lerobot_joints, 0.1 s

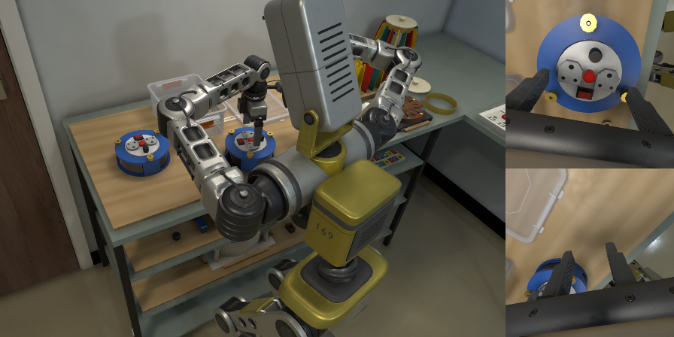R joints 116 71 -99 115 -75 101 98, 370 -311 985, 0 0 -100, -80 -60 0, 42. L joints 97 -7 -87 80 97 -93 -30, 376 -119 932, 0 0 -100, -90 44 0, 103. Torso joints 331. Base. Camera -357 618 1705, 52 -54 -66, -67 -74 7
{"right_j1.pos": 116.3, "right_j2.pos": 70.6, "right_j3.pos": -98.6, "right_j4.pos": 115.0, "right_j5.pos": -75.3, "right_j6.pos": 100.9, "right_j7.pos": 97.9, "right_grip.pos": 39, "left_j1.pos": 96.9, "left_j2.pos": -6.7, "left_j3.pos": -86.8, "left_j4.pos": 79.6, "left_j5.pos": 96.6, "left_j6.pos": -93.4, "left_j7.pos": -29.7, "left_grip.pos": 93, "t1.pos": 330.7, "forward.pos": 0.0, "left.pos": 0.0, "turn_left.pos": 0.0}

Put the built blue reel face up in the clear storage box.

{"right_j1.pos": 116.3, "right_j2.pos": 70.6, "right_j3.pos": -98.7, "right_j4.pos": 114.9, "right_j5.pos": -75.3, "right_j6.pos": 100.9, "right_j7.pos": 97.9, "right_grip.pos": 39, "left_j1.pos": 96.2, "left_j2.pos": -6.6, "left_j3.pos": -87.4, "left_j4.pos": 79.8, "left_j5.pos": 95.9, "left_j6.pos": -92.7, "left_j7.pos": -29.9, "left_grip.pos": 93, "t1.pos": 330.6, "forward.pos": 0.0, "left.pos": 0.0, "turn_left.pos": 0.0}
